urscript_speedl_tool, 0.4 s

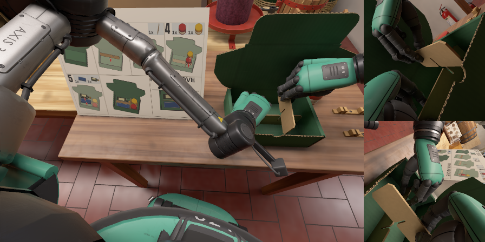R 270 361 284, -12 93 34, -99 -13 1, 0, tips 15 41 123, 21 54 125, 7 52 125, -10 43 56, -22 42 51. L 180 417 258, 13 91 40, -66 38 -65, 9, tips 15 -30 125, 16 -64 126, 7 -44 75, -10 -40 66, -22 -39 60. Base. Head 17 51. Camera 462, -4 86 51, 100 4 0

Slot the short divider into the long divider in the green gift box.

speedl(in_tool([0.002, -0.001, 0.019, 0.01, 0.15, -0.24]), a=5) # right
rq_move(255) # right
set_thumb([0.000, 0.000, 0.000]) # right
set_index([0.000, 0.000, 0.000]) # right
set_middle([0.000, 0.000, 0.000]) # right
set_ring([0.000, 0.000, 0.000]) # right
set_little([0.000, 0.000, 0.000]) # right
speedl(in_tool([0.000, 0.000, 0.000, 0.00, 0.00, 0.00]), a=5) # left
rq_move(230) # left
set_thumb([0.000, 0.000, 0.000]) # left
set_index([0.000, 0.000, 0.000]) # left
set_middle([0.000, 0.000, 0.000]) # left
set_ring([0.000, 0.000, 0.000]) # left
set_little([0.000, 0.000, 0.000]) # left
set_base([0.000, 0.000, 0.000])
set_head([0.00, 0.00])
